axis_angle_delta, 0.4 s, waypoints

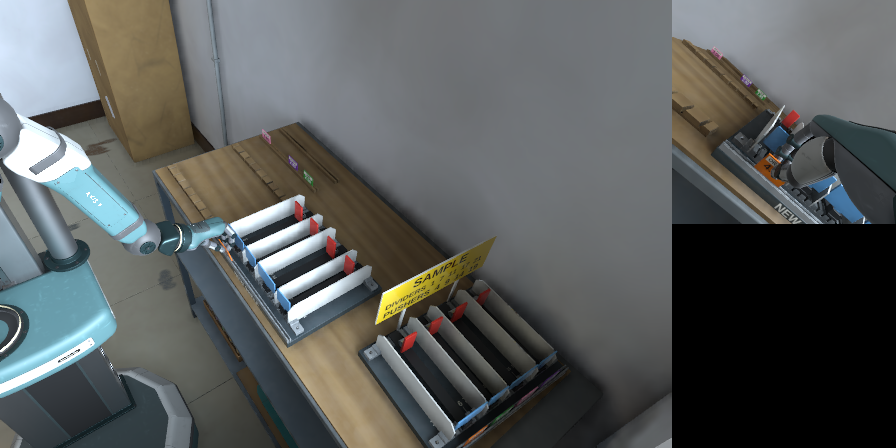R 38 489 76, -1 34 -94, -1 94 34, 0, tips 14 40 124, 23 52 125, 6 52 125. Base. Camera 772 214 948, -53 46 -72, 60 80 7

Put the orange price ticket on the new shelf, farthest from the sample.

position: 0.0 0.4 -1.0; rotation: 0.99 0.12 -0.09 5.8; thumb: 0.1 1.5 -0.5; index: -0.1 -0.6 -0.2; middle: 0.0 -0.6 -0.3
base: 0.0 0.0 0.0
